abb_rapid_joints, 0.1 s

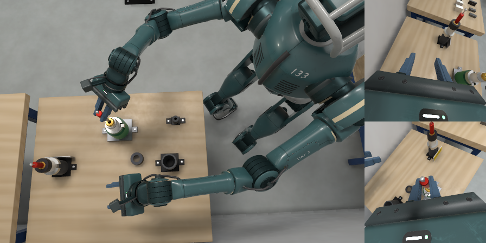R joints 65 32 -37 92 -136 87 23, 641 -209 250, 69 13 -71, 20 -98 1, 19. L joints 76 1 -43 44 -135 58 1, 754 14 209, 67 -37 -64, -48 -88 1, 50. Torso joints 368. Base. Camera 548 103 999, -13 -19 -97, -81 59 0
T_ROB_R: MoveAbsJ [64.9,31.9,-36.5,91.6,-135.9,86.8,22.6], vmax, fine, tool0;
T_ROB_R: g_MoveTo 18.9;
T_ROB_L: MoveAbsJ [76.2,0.9,-43.4,43.6,-135.2,58.2,0.7], vmax, fine, tool0;
T_ROB_L: g_MoveTo 50.3;
Set_torso [367.8];
Set_base [0.0,0.0,0.0];

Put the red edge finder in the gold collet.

T_ROB_R: MoveAbsJ [64.0,32.2,-36.4,92.0,-136.0,85.9,22.8], vmax, fine, tool0;
T_ROB_R: g_MoveTo 0.0;
